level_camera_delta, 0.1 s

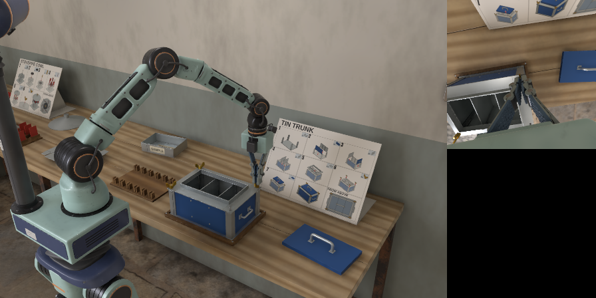R 100 810 1355, 1 100 0, 87 -1 -50, 3. Base. Camera 972, -1 45 89, 100 3 0

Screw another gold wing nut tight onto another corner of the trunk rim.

R500502498500532500514 B500500500
